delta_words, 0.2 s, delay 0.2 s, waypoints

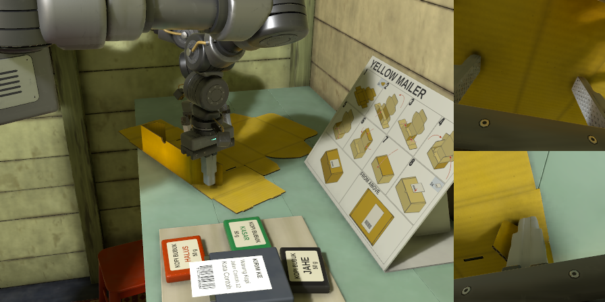R -46 540 958, 0 100 0, -79 0 -61, 0. L -50 555 1188, 16 97 -20, 79 0 61, 110. Base. Camera 571, -1 44 90, 100 1 0

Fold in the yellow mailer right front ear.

R left 4 down 1 away 55 tipaway 0 L left 1 down 17 tipaway 0 open 1 B501500500
